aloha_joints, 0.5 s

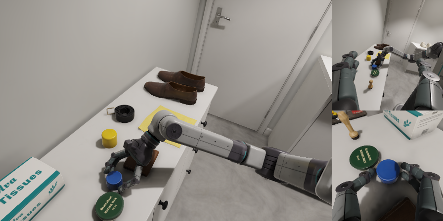R joints 22 43 -11 115 80 -69 51, 598 -227 27, 32 71 -62, 91 -42 -1, 58, tips 0 -38 145, 12 37 146, -12 37 146. L joints 35 25 4 117 -75 81 -121, 475 121 354, 13 -99 -7, -98 -13 15, 126, tips 0 75 145, 12 -74 147, -12 -74 147. Torso joints 184. Camera 363 48 603, 27 -73 -63, -90 -43 11
[0.611, 0.430, 0.065, 2.041, -1.301, 1.407, -2.108, 1.00, 0.000, 0.075, 0.145, 0.012, -0.074, 0.147, -0.012, -0.074, 0.147, 0.388, 0.755, -0.195, 2.008, 1.393, -1.209, 0.890, 0.46, 0.000, -0.038, 0.145, 0.012, 0.037, 0.146, -0.012, 0.037, 0.146, 0.184]

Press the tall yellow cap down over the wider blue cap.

[0.610, 0.429, 0.065, 2.041, -1.301, 1.407, -2.108, 1.00, 0.000, 0.075, 0.145, 0.012, -0.074, 0.147, -0.012, -0.074, 0.147, 0.436, 0.790, -0.146, 2.064, 1.408, -1.251, 1.008, 0.63, 0.000, -0.049, 0.145, 0.012, 0.048, 0.146, -0.012, 0.048, 0.146, 0.184]
